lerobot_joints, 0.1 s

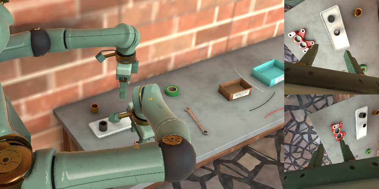R joints 103 31 -106 103 -105 65 -119, 485 -49 204, 13 34 -93, 9 93 35, 42. L joints 79 25 -67 67 111 -122 42, 588 200 187, 0 1 -100, 61 79 1, 68. Torso joints 356. Camera -76 -835 1071, 47 65 -59, 83 -55 6
{"right_j1.pos": 103.4, "right_j2.pos": 30.5, "right_j3.pos": -106.2, "right_j4.pos": 103.2, "right_j5.pos": -105.3, "right_j6.pos": 64.7, "right_j7.pos": -119.0, "right_grip.pos": 38, "left_j1.pos": 79.4, "left_j2.pos": 25.2, "left_j3.pos": -66.5, "left_j4.pos": 67.3, "left_j5.pos": 111.5, "left_j6.pos": -122.2, "left_j7.pos": 41.7, "left_grip.pos": 62, "t1.pos": 355.9}

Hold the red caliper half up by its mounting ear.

{"right_j1.pos": 97.4, "right_j2.pos": 36.9, "right_j3.pos": -103.8, "right_j4.pos": 108.3, "right_j5.pos": -110.3, "right_j6.pos": 53.8, "right_j7.pos": -111.9, "right_grip.pos": 38, "left_j1.pos": 77.0, "left_j2.pos": 23.0, "left_j3.pos": -65.3, "left_j4.pos": 68.1, "left_j5.pos": 108.3, "left_j6.pos": -121.8, "left_j7.pos": 26.6, "left_grip.pos": 62, "t1.pos": 356.0}
